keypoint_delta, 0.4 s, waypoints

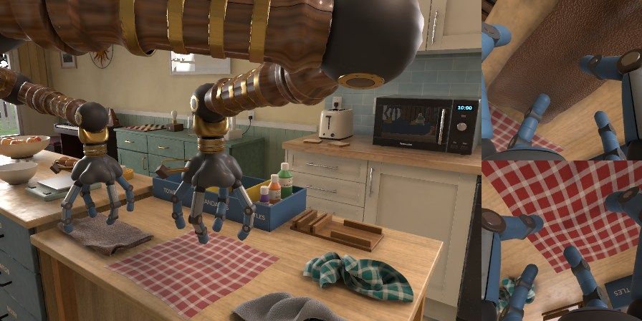R -63 329 742, 0 100 0, 37 0 93, 44, tips 0 -47 179, 85 0 179, 0 17 179, -69 0 179. L -400 379 939, 0 100 0, -80 0 60, 65, tips 0 45 179, 95 0 179, 0 -40 178, -94 0 179. Base. Camera 437, 0 23 97, 100 0 0

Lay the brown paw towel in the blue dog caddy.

R500500500498500496502500504t500500500i500500500m500500500r499500500 L499505500496501503504501497t500500500i500500500m500495500r499500500 B500500500
